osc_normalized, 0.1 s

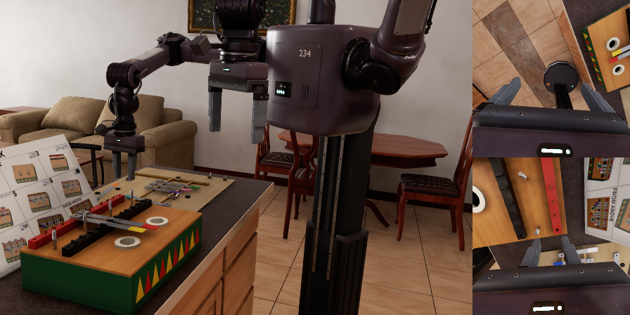R 440 -357 184, 0 0 -100, 47 -88 0, 38. L 477 185 411, 0 0 -100, 0 -100 0, 110. Base. Camera 961 778 548, -62 -75 -24, -78 63 5

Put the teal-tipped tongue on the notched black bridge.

[-0.125, -0.063, -0.062, 0.000, -0.003, -0.013, 0.32, 0.000, 0.000, 0.000, 0.000, 0.000, 0.000, -1.00, 0.000, 0.000, 0.000]
